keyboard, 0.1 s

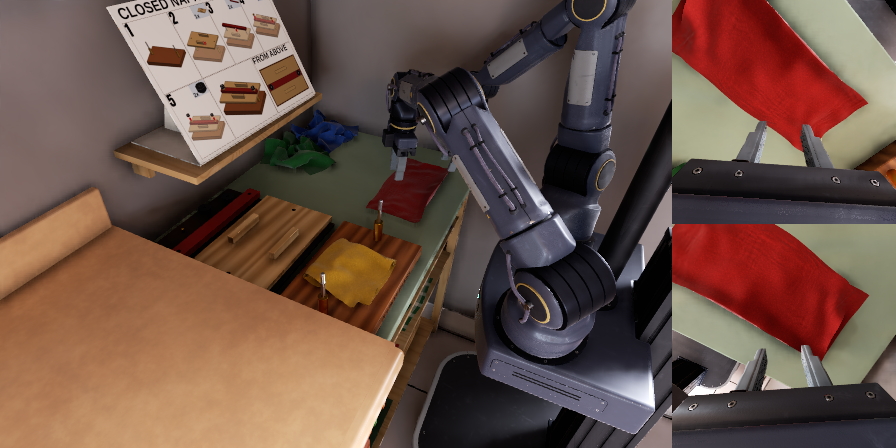R 317 607 1072, -16 98 8, -14 -10 99, 43. L 166 599 1010, -3 100 2, 15 2 -99, 43. Base. Camera 680, 1 61 79, 100 -1 0

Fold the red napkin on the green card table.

R> a5 f2 s5 k1 e4 L> f2 w6 e3
